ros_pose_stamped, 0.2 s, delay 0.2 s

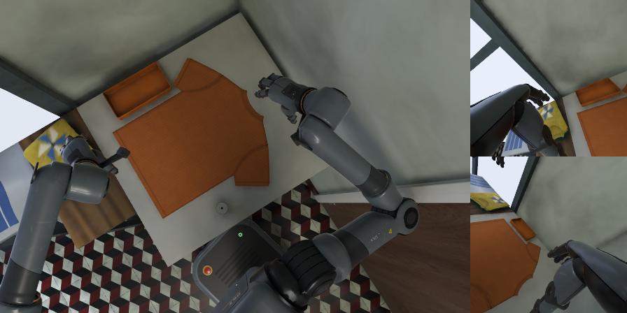R 367 -483 1126, 0 0 -100, 100 0 0, 96, tips 17 -13 122, 29 106 123, 6 107 125, -18 107 121. L 612 -63 1149, -1 -3 -100, -100 -3 1, 96, tips 17 13 122, 29 -106 123, 6 -107 125, -18 -107 121. Base. Camera 269 -220 2049, 9 -9 -99, -73 -69 0
right_pose: {position: {x: 0.3672, y: -0.4828, z: 1.1263}, orientation: {x: -0.707, y: -0.707, z: 0.000, w: 0.000}}
right_gripper: {position: 0.0960}
right_thumb: {thumb_x: 0.0168, thumb_y: -0.0127, thumb_z: 0.1219}
right_index: {index_x: 0.0291, index_y: 0.1059, index_z: 0.1235}
right_middle: {middle_x: 0.0056, middle_y: 0.1070, middle_z: 0.1246}
right_ring: {ring_x: -0.0180, ring_y: 0.1068, ring_z: 0.1211}
left_pose: {position: {x: 0.6124, y: -0.0635, z: 1.1491}, orientation: {x: 0.718, y: -0.696, z: 0.006, w: 0.015}}
left_gripper: {position: 0.0960}
left_thumb: {thumb_x: 0.0168, thumb_y: 0.0126, thumb_z: 0.1220}
left_index: {index_x: 0.0291, index_y: -0.1060, index_z: 0.1235}
left_middle: {middle_x: 0.0056, middle_y: -0.1069, middle_z: 0.1246}
left_ring: {ring_x: -0.0180, ring_y: -0.1070, ring_z: 0.1210}
base: {forward: 0.0000, left: 0.0000, turn_left: 0.000}

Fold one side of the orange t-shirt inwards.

right_pose: {position: {x: 0.3672, y: -0.4826, z: 1.1265}, orientation: {x: -0.707, y: -0.707, z: 0.000, w: 0.000}}
left_pose: {position: {x: 0.6084, y: -0.0660, z: 1.1349}, orientation: {x: 0.770, y: -0.631, z: 0.041, w: 0.089}}
